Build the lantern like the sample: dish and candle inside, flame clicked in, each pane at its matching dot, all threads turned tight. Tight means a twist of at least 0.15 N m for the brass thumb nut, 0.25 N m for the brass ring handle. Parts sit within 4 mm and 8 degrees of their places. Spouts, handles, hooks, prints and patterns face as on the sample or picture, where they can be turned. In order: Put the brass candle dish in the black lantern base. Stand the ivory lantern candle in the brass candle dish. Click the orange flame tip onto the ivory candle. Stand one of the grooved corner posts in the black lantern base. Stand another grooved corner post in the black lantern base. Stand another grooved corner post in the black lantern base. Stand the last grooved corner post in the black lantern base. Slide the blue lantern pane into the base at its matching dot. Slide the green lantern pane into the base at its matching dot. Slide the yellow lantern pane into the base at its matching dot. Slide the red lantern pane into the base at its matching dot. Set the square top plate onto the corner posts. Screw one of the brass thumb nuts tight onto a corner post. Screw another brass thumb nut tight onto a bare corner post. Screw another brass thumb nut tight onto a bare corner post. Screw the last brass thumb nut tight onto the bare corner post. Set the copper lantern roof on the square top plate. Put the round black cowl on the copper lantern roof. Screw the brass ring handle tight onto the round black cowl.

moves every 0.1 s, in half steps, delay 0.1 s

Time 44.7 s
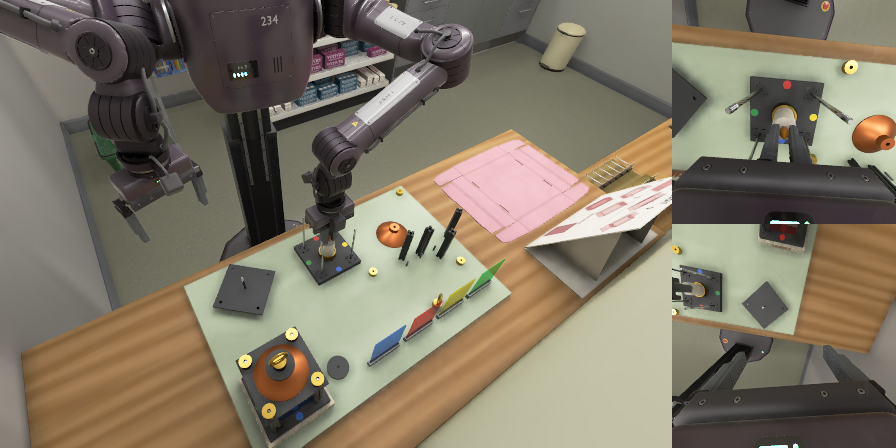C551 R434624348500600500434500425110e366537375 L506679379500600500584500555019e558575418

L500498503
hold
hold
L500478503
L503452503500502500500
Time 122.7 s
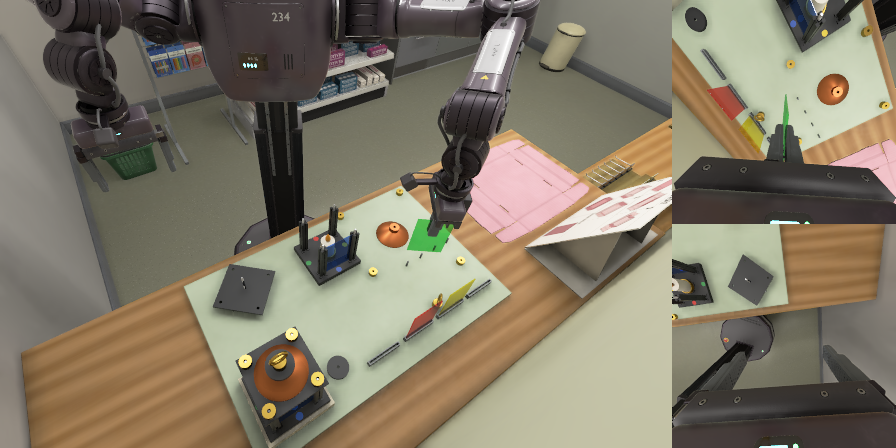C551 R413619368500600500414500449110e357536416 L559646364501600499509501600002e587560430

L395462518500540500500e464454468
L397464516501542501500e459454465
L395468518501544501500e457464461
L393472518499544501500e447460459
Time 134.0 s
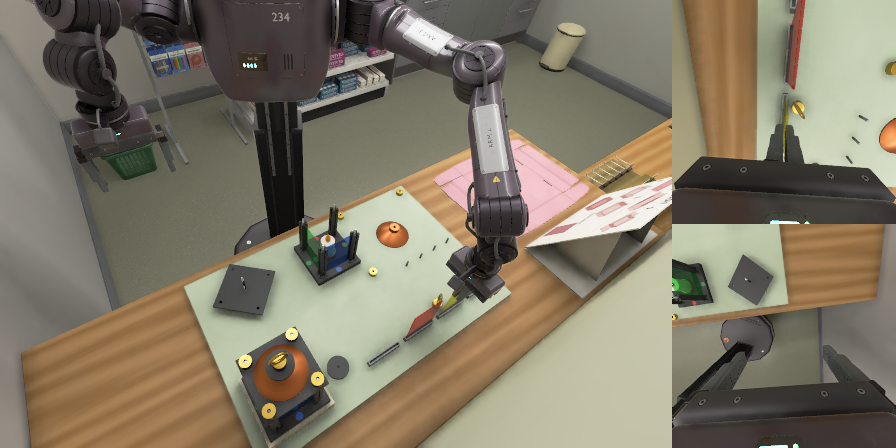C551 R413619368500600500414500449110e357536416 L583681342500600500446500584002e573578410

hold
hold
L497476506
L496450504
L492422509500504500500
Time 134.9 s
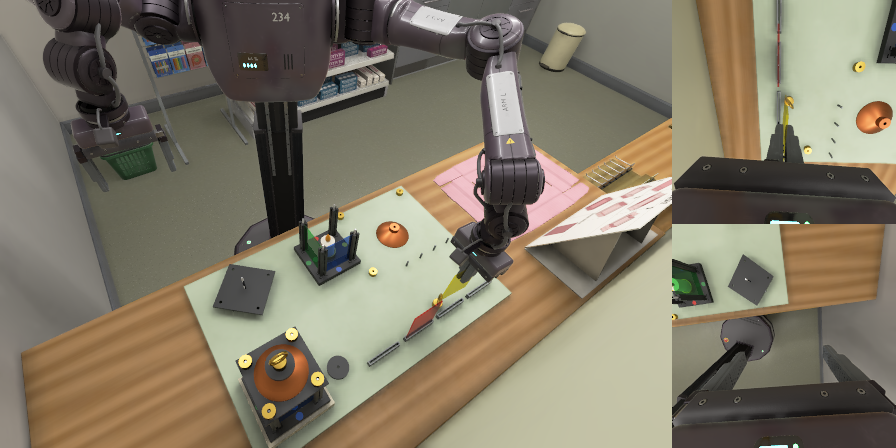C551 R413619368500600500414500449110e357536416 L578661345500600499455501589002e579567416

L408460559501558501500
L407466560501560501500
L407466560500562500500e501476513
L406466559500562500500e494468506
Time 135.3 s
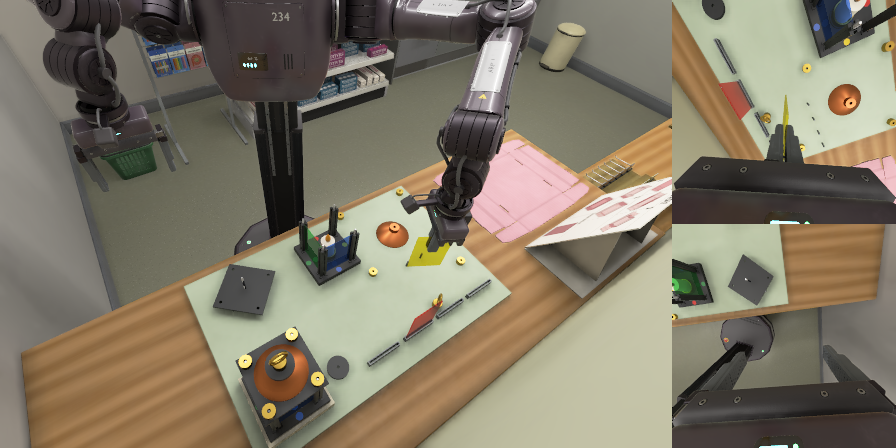C551 R413619368500600500414500449110e357536416 L559651358500600499497501600002e584562425

L404466560503560500500e489464497
L406466561503560500500e484464493
L407466560501560501500e484470490
L407466560501562501500e476460487
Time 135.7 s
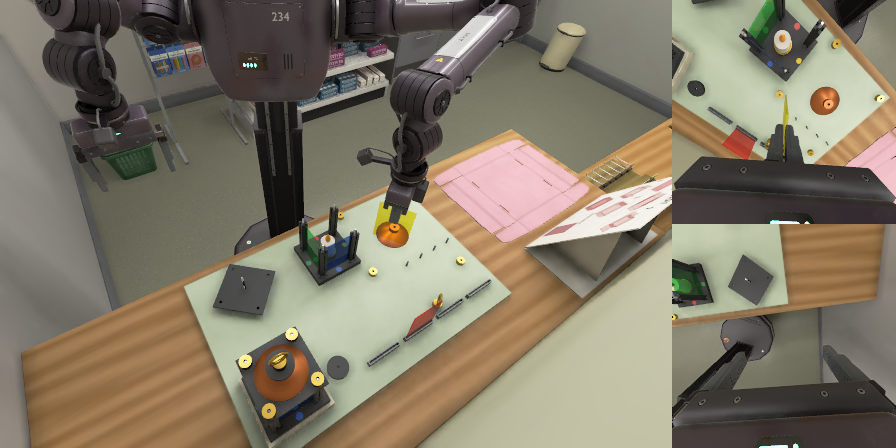C551 R413619368500600500414500449110e357536416 L539643371501600499543500590002e583554426

L410468557500560500500e469454483
L421488551500550500500e469470478
L438508540501538501500e476488473
L466520523501522501500
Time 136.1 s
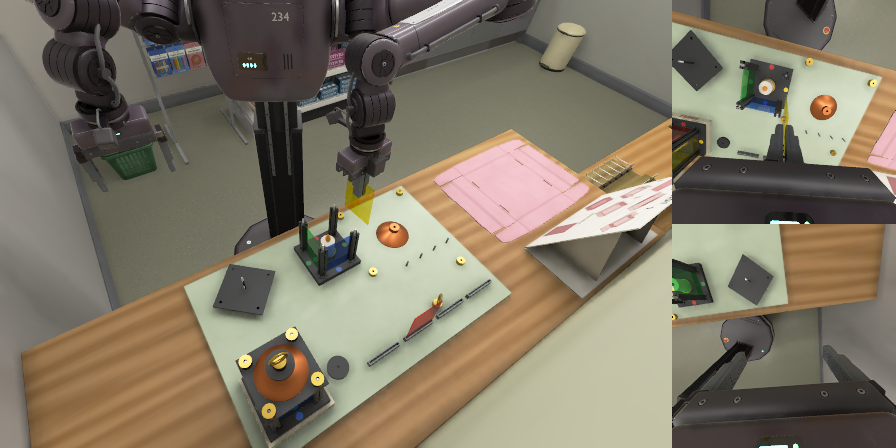C551 R413619368500600500414500449110e357536416 L519638383501600499578500563002e577546423

L490522507
L501518501
L504512501
hold
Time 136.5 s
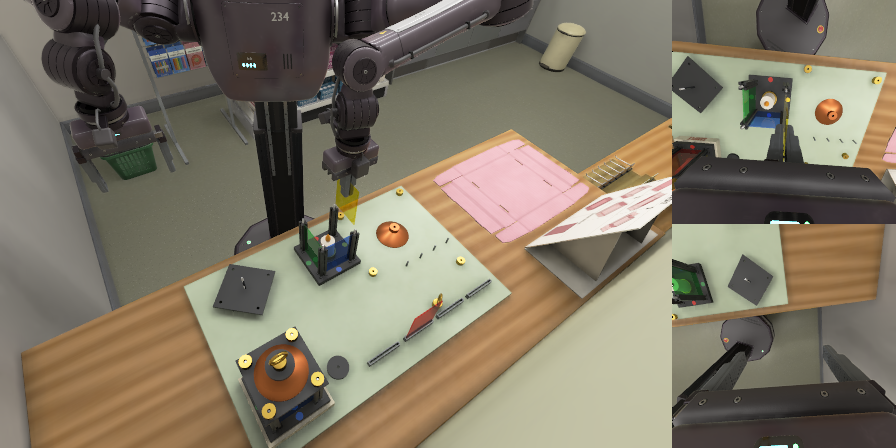C551 R413619368500600500414500449110e357536416 L515642385500600500584500555002e575547420

L500500503
hold
hold
hold
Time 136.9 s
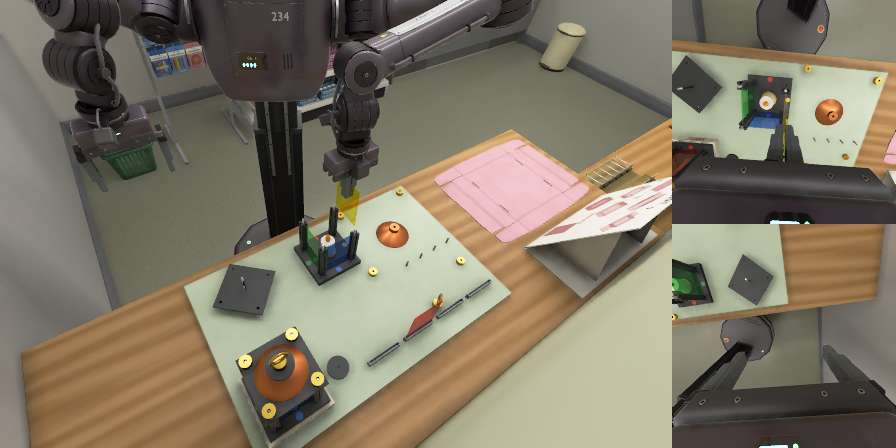C551 R413619368500600500414500449110e357536416 L515643386500600500584500555002e575548420

hold
L501500501
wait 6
L500508503
L500518503
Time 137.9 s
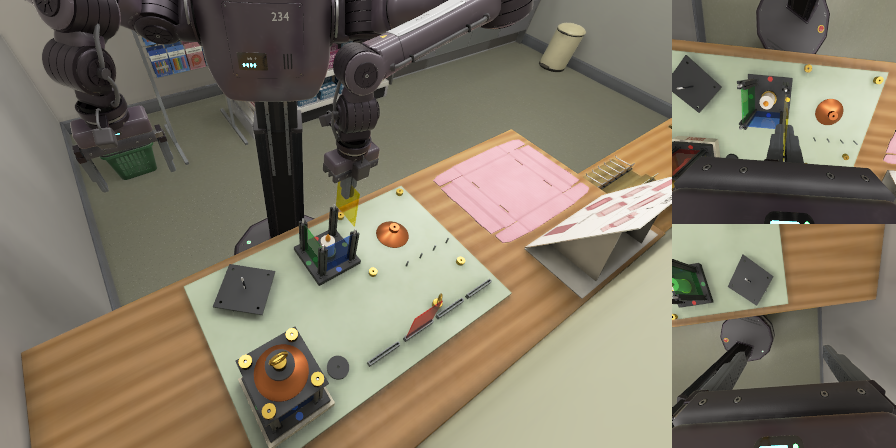C551 R413619368500600500414500449110e357536416 L515644385500600500583500555002e575548420

L500520503
L500518503
L501514501
L501508501
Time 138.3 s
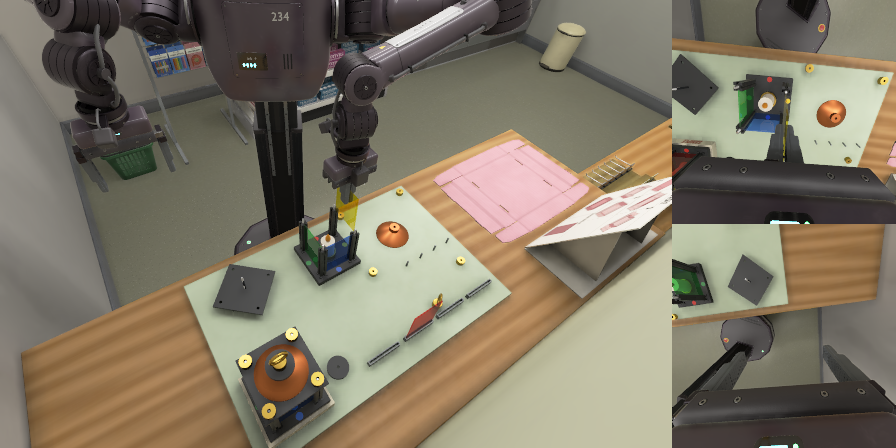C551 R413619368500600500414500449110e357536416 L515648385500600500583500555002e575550418

L501506504
hold
hold
hold
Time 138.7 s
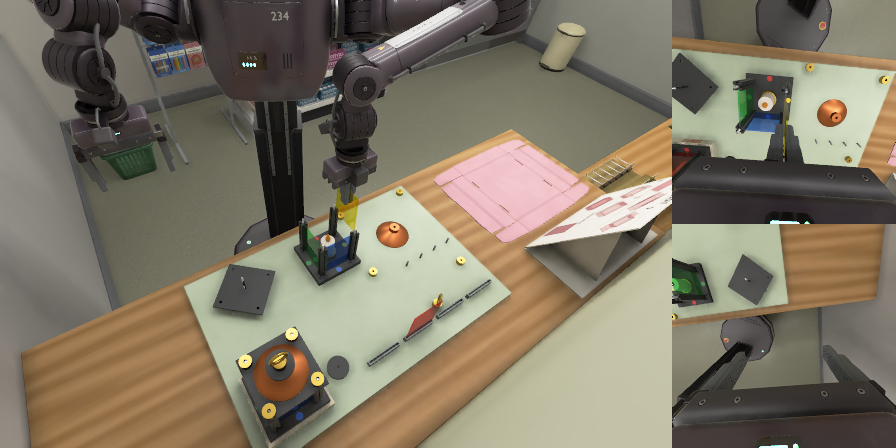C551 R413619368500600500414500449110e357536416 L515648385501600498584500555002e575550418

L500502503
L501498504
L501494504
L500492503
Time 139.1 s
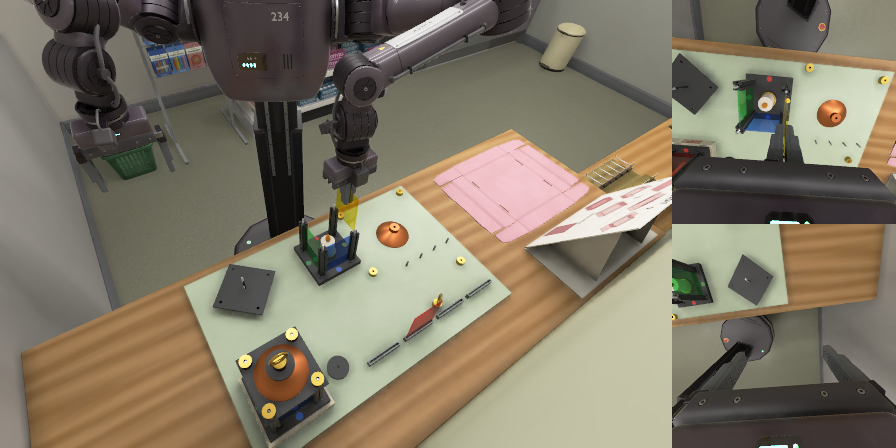C551 R413619368500600500414500449110e357536416 L515648385501600500583500555002e575550418

hold
hold
hold
hold
L501500501
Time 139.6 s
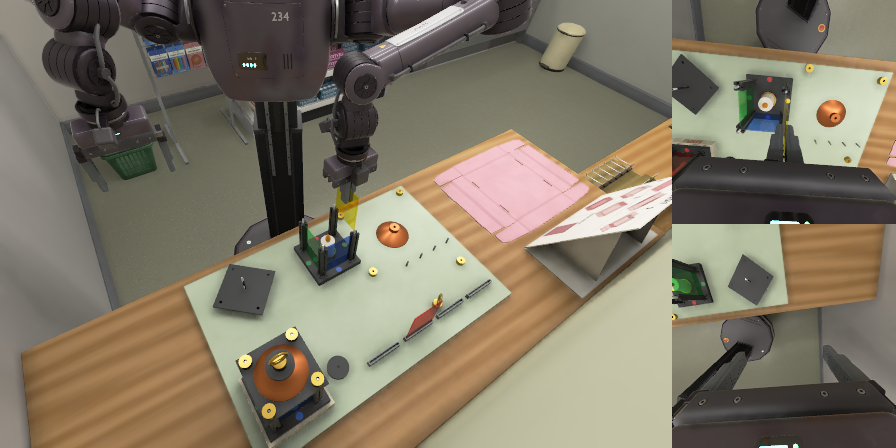C551 R413619368500600500414500449110e357536416 L515647385500600500583500555002e575550418

L500504503
L501506504
L501508504
hold
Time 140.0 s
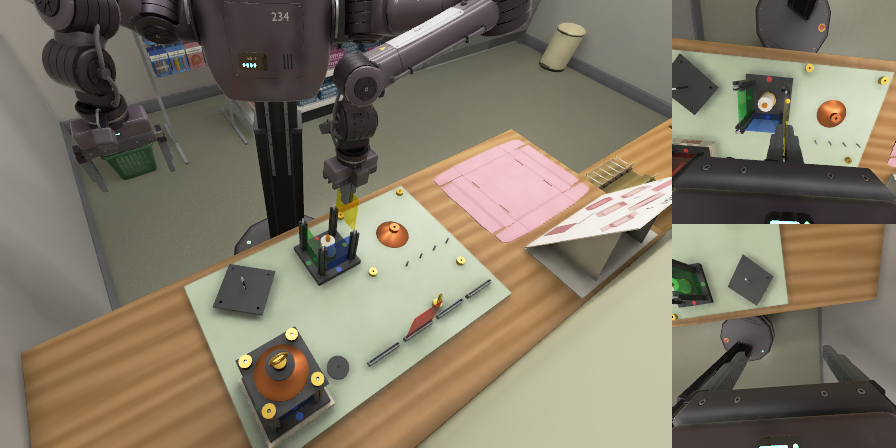C551 R413619368500600500414500449110e357536416 L515648385500600499583500555002e575550418

hold
L501504501501500501500
hold
hold
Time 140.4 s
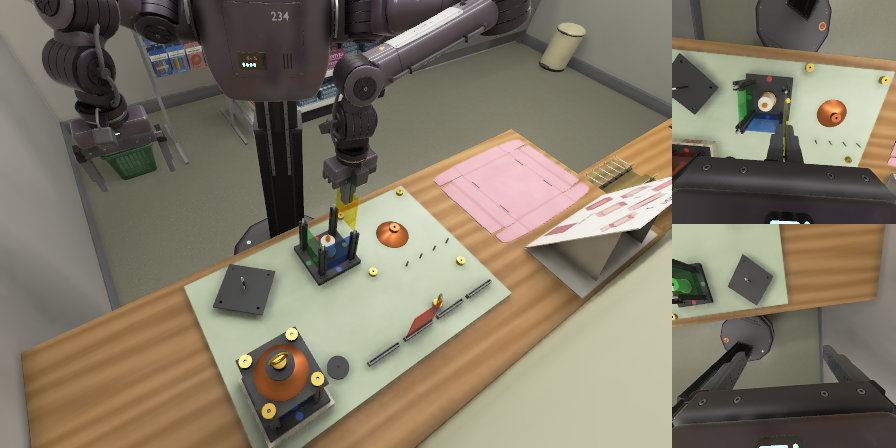C551 R413619368500600500414500449110e357536416 L515648385501600499584500555002e575550418

L500502503
L500498503
L500494503
L500492503
hold
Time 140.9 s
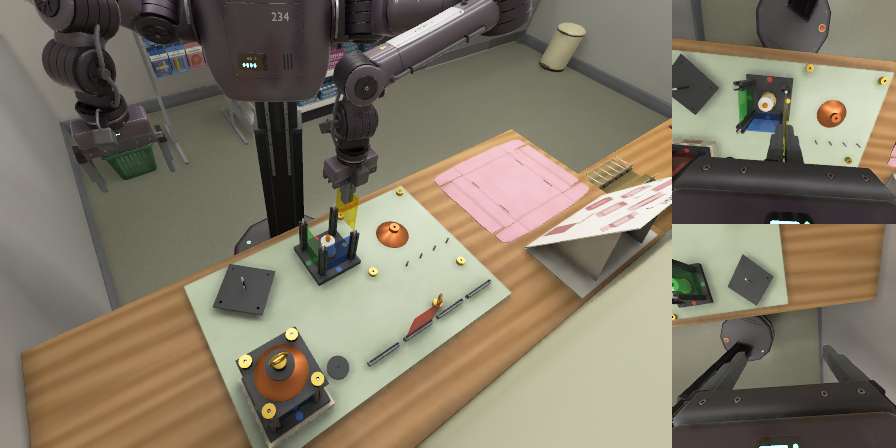C551 R413619368500600500414500449110e357536416 L515648385500600500584500555002e575550418

hold
hold
L501498501
hold
hold
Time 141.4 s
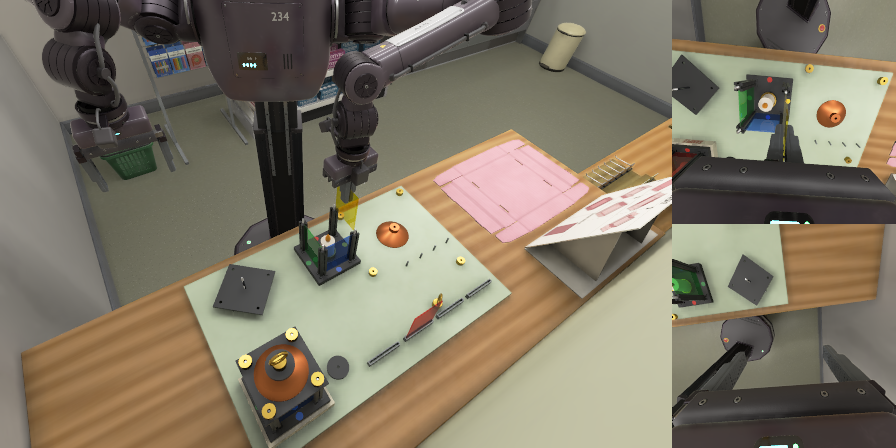C551 R413619368500600500414500449110e357536416 L515647386500600500584500555002e575550418

L501500501
L501502501
L500504503
L500504503
L500506503
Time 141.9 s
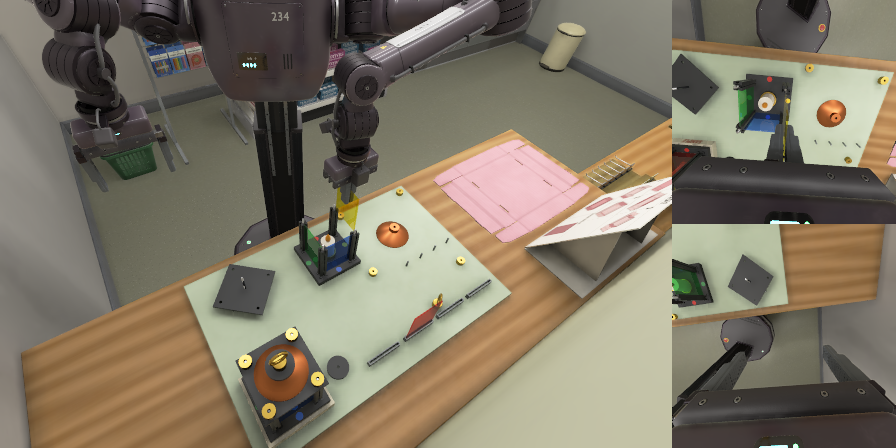C551 R413619368500600500414500449110e357536416 L515648385500600500583500555002e575550418

L500506503
hold
hold
hold
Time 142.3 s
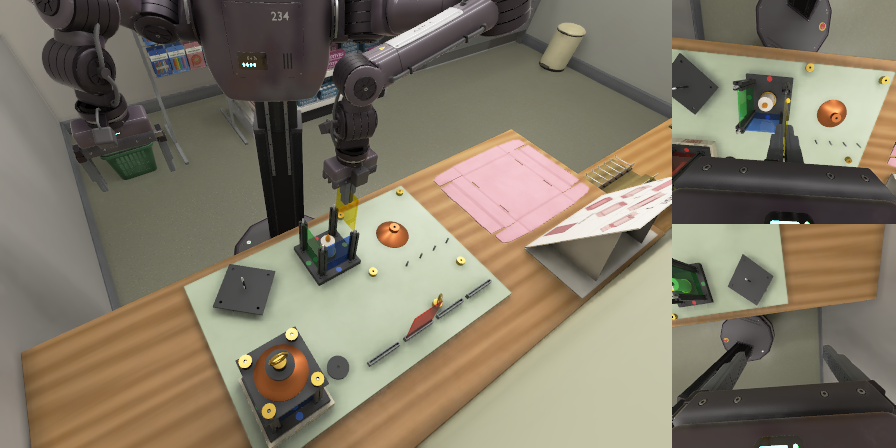C551 R413619368500600500414500449110e357536416 L515648385501600499583500555002e575550418

L501502501
L500498503
L500494503
L500492503e499494501
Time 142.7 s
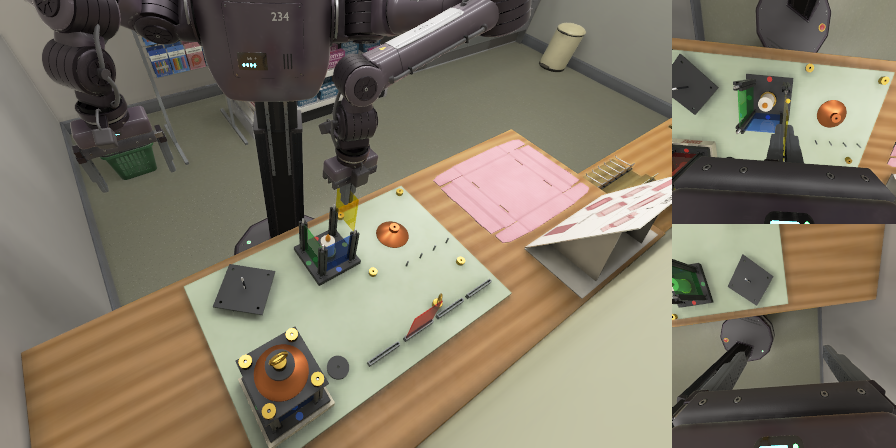C551 R413619368500600500414500449110e357536416 L515648385500600500584500555002e575550418

Le497492500
hold
L500498503
hold
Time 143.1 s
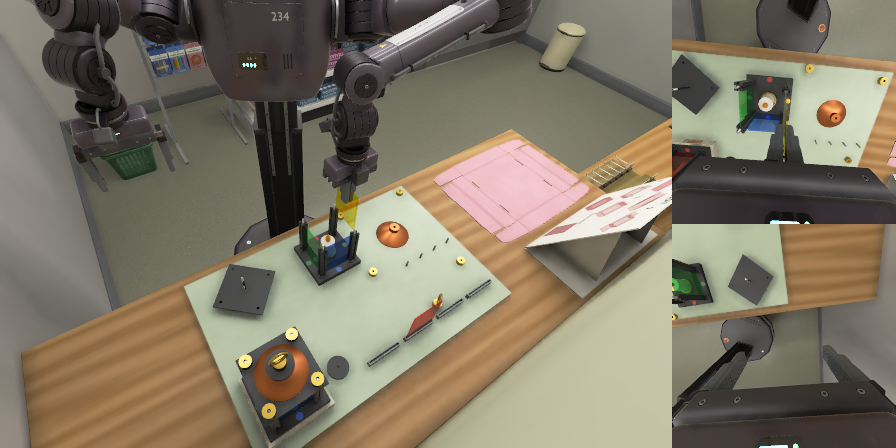C551 R413619368500600500414500449110e357536416 L515647385500600500584500555002e575549418

hold
L500502503
L500504503
L500506503
L501506501
L501504501
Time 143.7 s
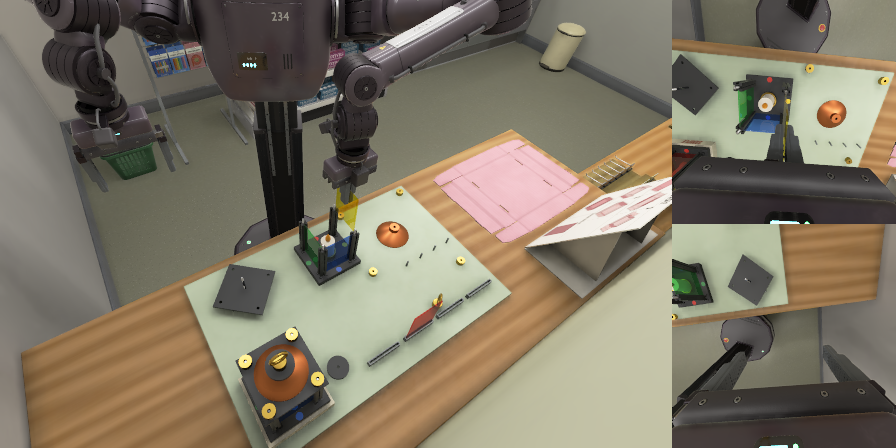C551 R413619368500600500414500449110e357536416 L515648385500600500584500555002e575550418

hold
hold
L500516503
L500536503
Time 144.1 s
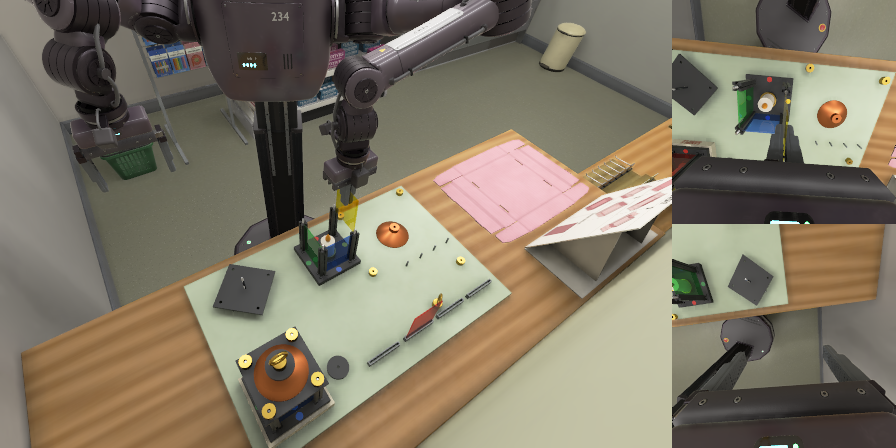C551 R413619368500600500414500449110e357536416 L515649385500600500584500555002e575550418

L500554503
L500566503
L501574501
L500572503e496550479
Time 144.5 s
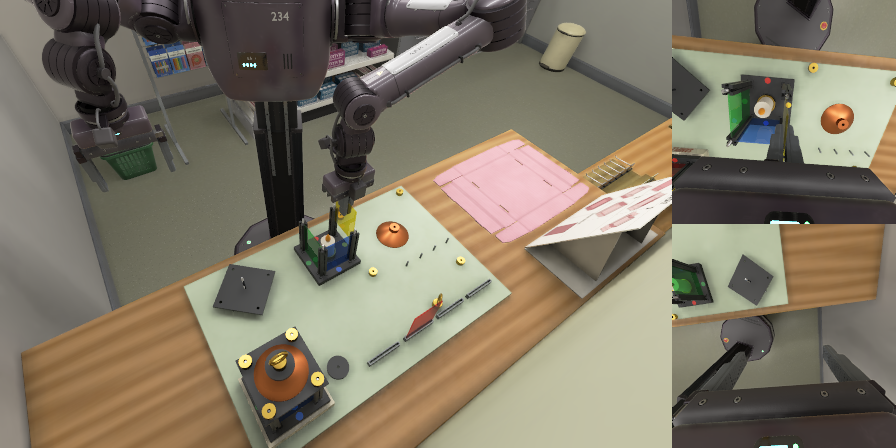C551 R413619368500600500414500449110e357536416 L515661385500600500584500555002e574556414

L501558504e500548486
L500544503
L500528503
L500514503e500520497
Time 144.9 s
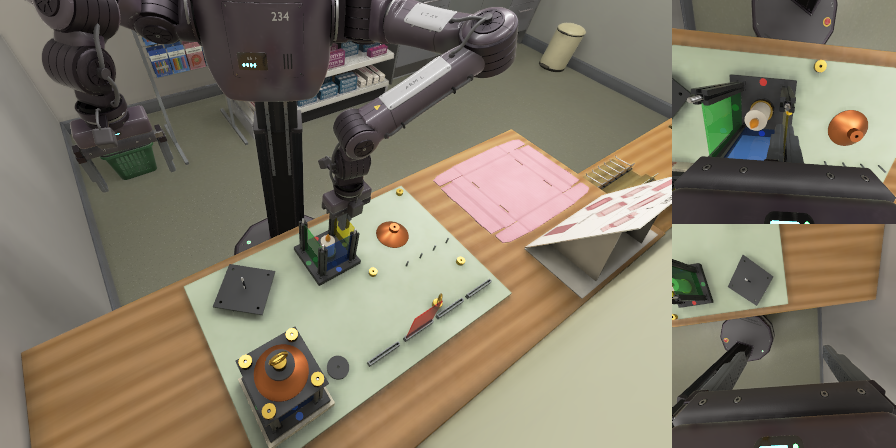C551 R413619368500600500414500449110e357536416 L515674386500600500584500555002e573565410

L501508501e504524501
L501506501e504518501
L501502501e500512500
Le499506499
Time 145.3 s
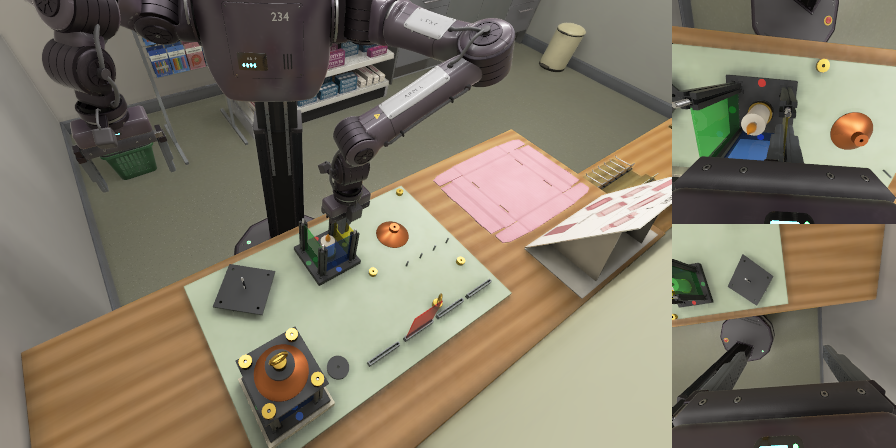C551 R413619368500600500414500449110e357536416 L515677385500600500584500555002e574570410

hold
hold
L500500503500500500518
hold
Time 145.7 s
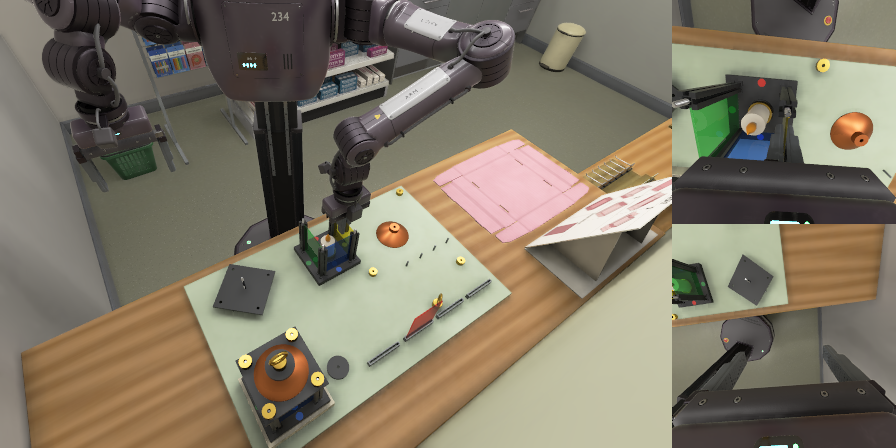C551 R413619368500600500414500449110e357536416 L515677386500600500584500555002e574570410

hold
hold
hold
hold
